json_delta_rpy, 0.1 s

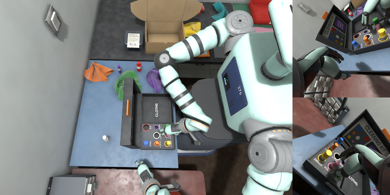R 303 126 81, 3 1 -100, 100 2 3, 37, tips 13 14 104, 17 65 105, 3 64 105. L 422 289 131, 1 0 -100, -57 82 -1, 40, tips 13 -13 105, 18 -66 106, 3 -66 105. Base. Camera 429 262 870, -2 -39 -92, -100 1 2

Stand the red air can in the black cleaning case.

{"right": {"position": {"x": 2.8, "y": -5.0, "z": 8.9}, "rotation": {"roll": 0.1, "pitch": 0.7, "yaw": 1.2}, "grip": 0.47}, "left": {"grip": 0.51}}
